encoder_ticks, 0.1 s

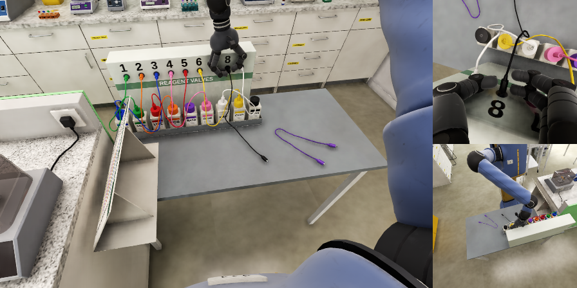R joints 118 22 -134 81 -73 27 46, 884 -274 1030, -7 -17 -98, -9 98 -16, 22, tips 0 -24 158, 15 21 160, -15 20 160. Torso joints 695. Base. Camera 131 -24 1506, 62 -16 -77, -25 -97 0
3393,2303,527,2973,1214,2358,2573,22,0,-24,158,15,21,160,-15,20,160,695,0,0,2048

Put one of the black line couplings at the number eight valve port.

3399,2304,526,2981,1203,2373,2554,24,0,-26,159,15,21,160,-15,20,160,695,0,0,2048
